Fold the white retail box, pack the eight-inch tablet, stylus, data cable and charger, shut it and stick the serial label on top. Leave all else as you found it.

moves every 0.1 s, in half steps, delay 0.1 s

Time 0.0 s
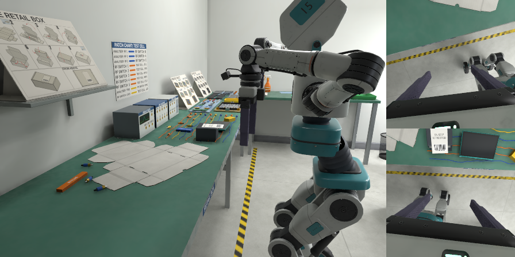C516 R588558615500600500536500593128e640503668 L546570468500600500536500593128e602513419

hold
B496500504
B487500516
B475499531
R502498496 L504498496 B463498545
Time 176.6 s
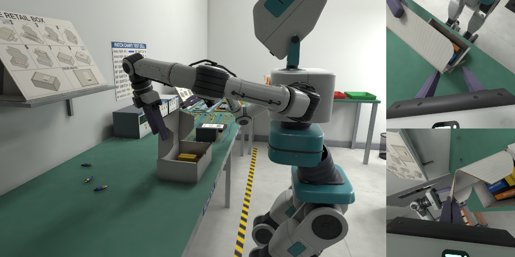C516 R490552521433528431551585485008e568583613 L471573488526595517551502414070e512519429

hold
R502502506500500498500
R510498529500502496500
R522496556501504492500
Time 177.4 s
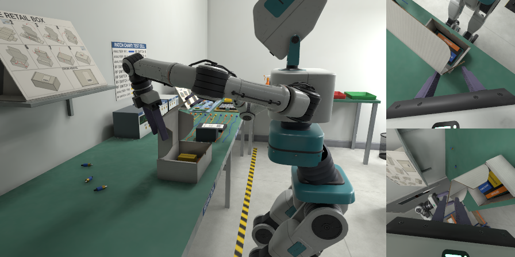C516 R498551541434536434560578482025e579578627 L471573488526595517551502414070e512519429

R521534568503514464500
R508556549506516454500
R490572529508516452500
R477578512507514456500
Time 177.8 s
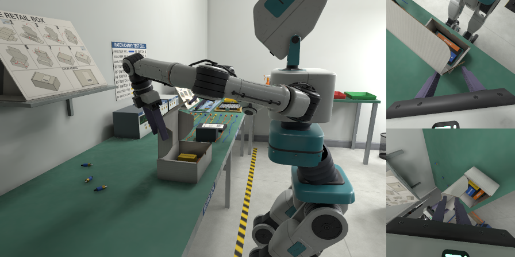C516 R500560552440554441576561478025e581574631 L471573488526595517551502414070e512519429

R474566500505510464500
R478548496504508476500
R488526497503504488500
hold
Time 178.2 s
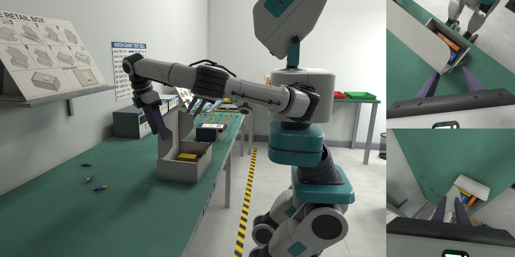C516 R495572552451569447587543475025e574571628 L471573488526595517551502414070e512519429

hold
hold
R495500492500500500475e491506489 L500500504
R489500481 L501500508
R490500475500502500500 L501500512500502500500
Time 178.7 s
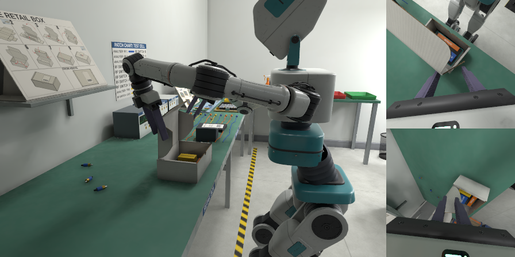C516 R495573552451570448587542475025e573572626 L471573489526595517551502414070e512519430

R494502473 L503500514
R502504472 L507500519
R510508473 L510502521502500502500
R516510475 L513502517504500504500
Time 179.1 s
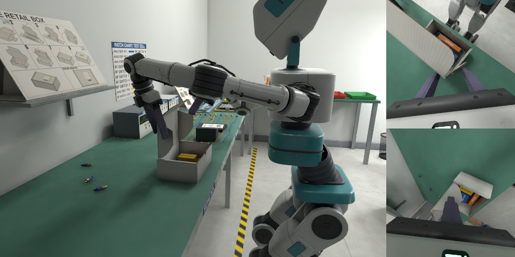C516 R494573546451570448587542474000e569572623 L472573492526595517550502413070e511519431

R520512476 L513502513504500506500
R524516480 L515506507503500510500
R525518486 L520510502505500514500
R525518490 L524512496507500517500
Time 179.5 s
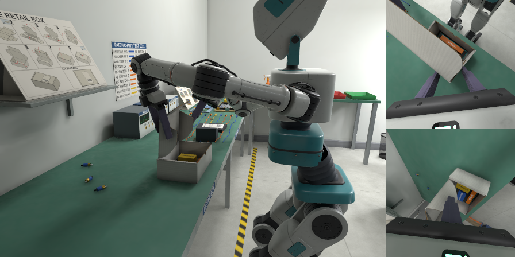C516 R498576541450570448587542474000e570574622 L475574495521596519549506413070e512519428

R525522490 L525516492506500521500
R527526492 L527520490506500523500
R527528494 L527524488508500523500
R526526500 L523526488506502521500
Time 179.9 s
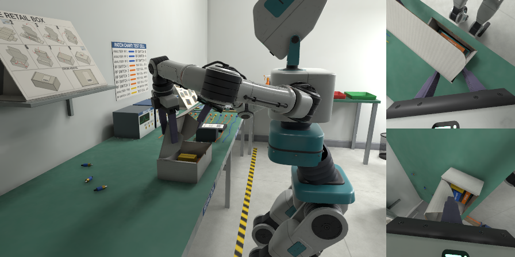C516 R504581539450570448587542474000e574578623 L480577494505597523548518414071e518520415

R528518506 L519528487506502521500
R535492519500502498500 L515526487505500518500
R542462525503502492500 L513524487505500516500
R539438515512504479500 L509522487503500512500
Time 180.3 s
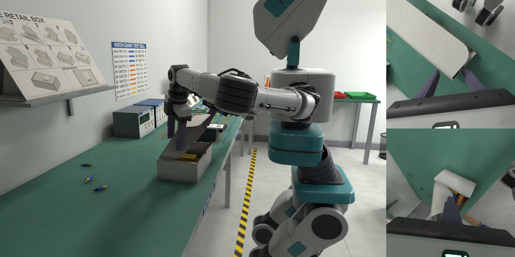C516 R510583541450570448587542473000e579579626 L484582491488595529544531416071e525524404

R532426497519508467500 L507520489501500510500
R524426478521510466500e385384459 L503514490
R517436461521508468500e401368454 L502508494500500502500
R503460438516506479500e427376454
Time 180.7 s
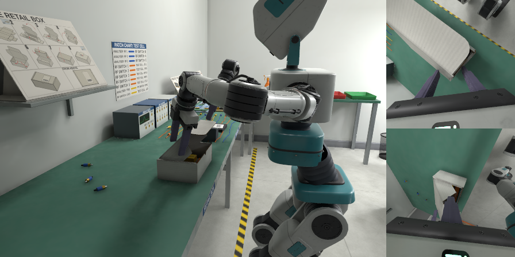C516 R517569541463583459592528473000e562561623 L485585490480593532541537417071e530527400

R489484417511504491500e442410443
R479496408508502495500e444444421
R477500406506502496500e449464414
R480502418504502500500
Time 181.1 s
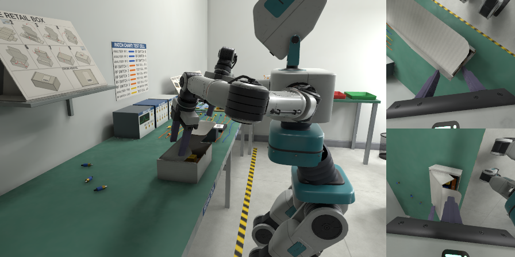C516 R516563522472591471594520472000e545539604 L486585490479592532540538417071e530526399

R485502437504500500500
R491500465
hold
hold
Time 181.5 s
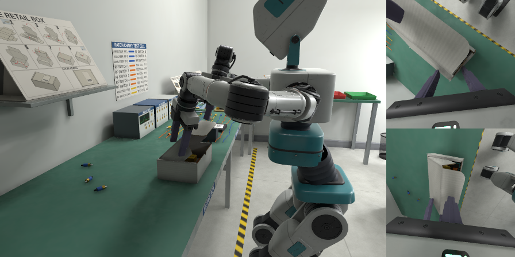C516 R513564512472592474594521472000e542536595 L486585490479592532540538417071e530527399

hold
R498520500
R498538500 L500502498496500498500
R504542498 L500500498490500495500
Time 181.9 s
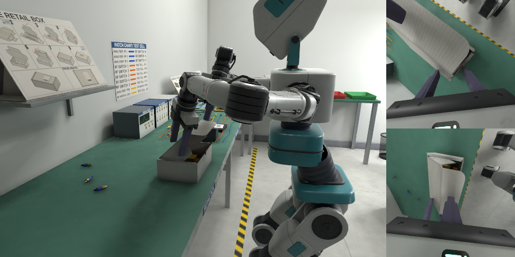C516 R513566511472592473594521472000e542537596 L486585490480593532540538417071e530527399

R512538497 L502498498485500493500
R512534495 L502494498479498490500
R510534497 L502490500475496488500
R496532502 L502488502473496486500e463462563
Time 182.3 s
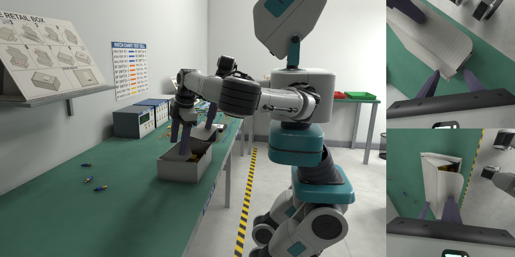C516 R515575511471592473594521472000e543543598 L486584489486597520543524413070e523522408

R481532507 L504490500473498486500
R473528508 L504490500475498488500
R473524508 L504494500477496490500
R484524505 L506500498485498493500
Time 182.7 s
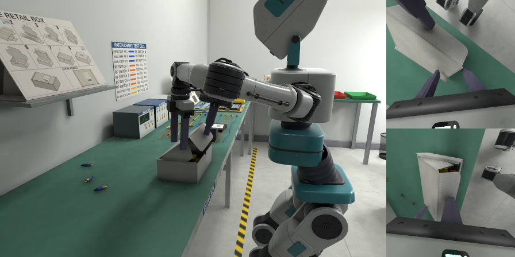C516 R512581512472592473594521472000e544546599 L487582489496600500547502412070e517516420

R492526501 L510508497
R500526500 L512512495498500498500
R502524498 L512514495
R504522498 L510514497
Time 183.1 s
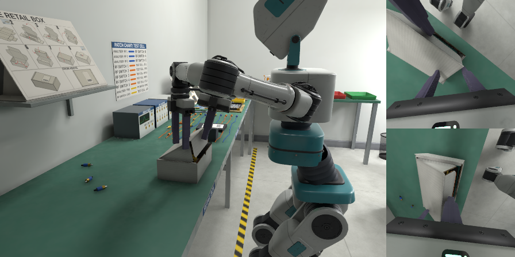C516 R512586512472592473594520472000e545549600 L490583489499600495547496412070e516516421

R504520498 L510514497
R506516498 L510514497
R508510501 L510514497
R520496506 L508512497
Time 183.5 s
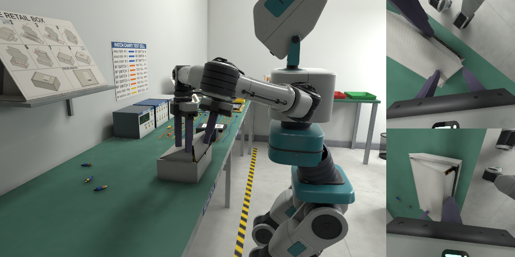C516 R513589511472592473594520472000e545551600 L492586488499600495547496412070e516517420

R531478513 L510514497
R538468527 L514520495
R538466547 L517524493
R534468571 L519524489
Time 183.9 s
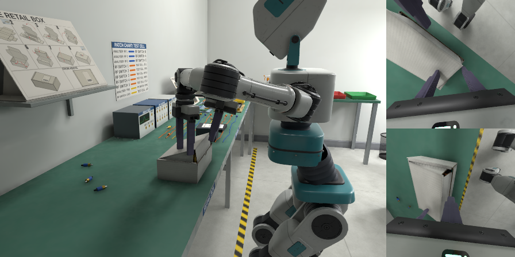C516 R519586515471592473594521472000e546549603 L493589487498600496548497412071e517518419

R529474585 L519522485
R526480580 L515522485
R521484566 L513520487
R513490539 L509518491
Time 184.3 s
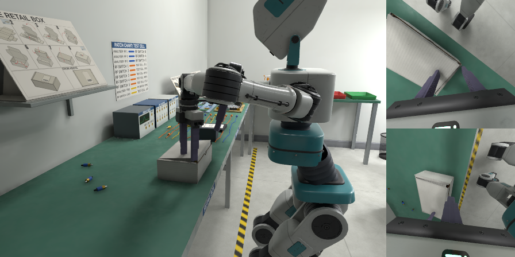C516 R526580531471592473594521472000e555548618 L497593485498600495548497412071e518520416

R505496516 L502514496
L500512498
hold
hold
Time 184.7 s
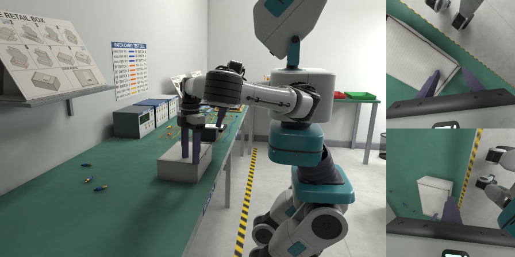C516 R527578536472592473594521472000e558548622 L498596484499600495547497412071e518521415

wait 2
L500500498
L498488496
L497474492
L497464492
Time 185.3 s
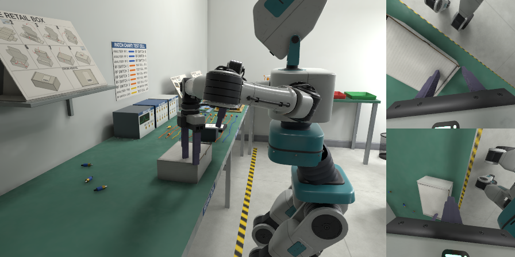C516 R527578536472592473594521472000e558548622 L498595484499600495547496412070e518521415

L496462494e508480495
Re498506496 L496468494
R500500500 L498478496
L498490498
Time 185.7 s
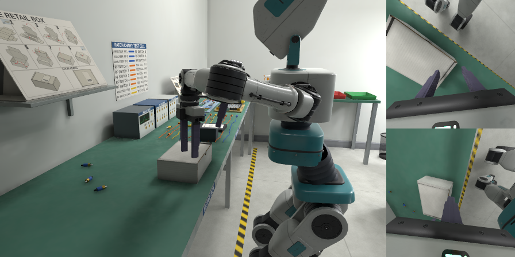C516 R527578536472592473594521472000e558548622 L497587482499600495547496412070e520518413

hold
L500500500
hold
B499500499
B493500490
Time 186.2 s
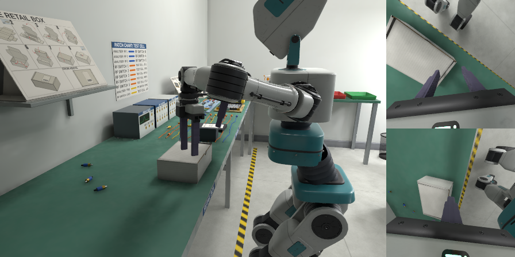C516 R527578536472592473594521472000e558548622 L497586482499600495547496412070e520518413

B480500475
B467501458
R506498500 B457502445
L502498502 B451503437
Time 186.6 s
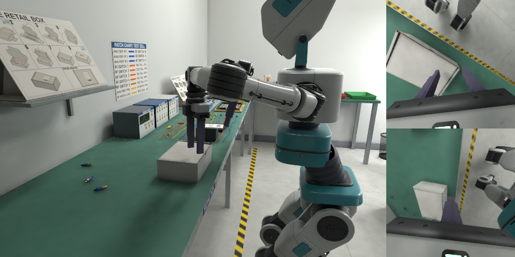C516 R540578541469592476591520463000e573548623 L504586489499600495539496408070e521518418

R500500502 B451503436
B455503442
B464502453
B476501468
